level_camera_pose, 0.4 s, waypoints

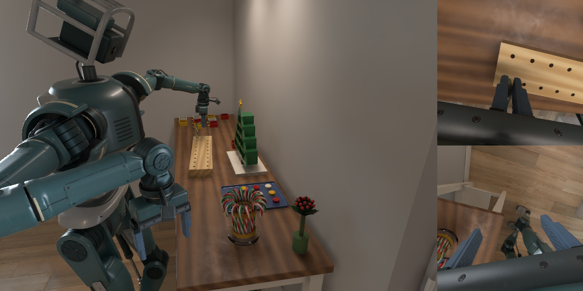R -129 438 483, 0 100 0, -80 0 -60, 96. L -102 548 1557, -4 100 0, 4 0 -100, 8. Base. Camera 679, -1 40 92, 100 3 0
R468610371500600500420500440096 L475637639496600500504500400008 B500500500

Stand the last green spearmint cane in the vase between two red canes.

R468610371501600499420501440096 L475630639496600500502500400005
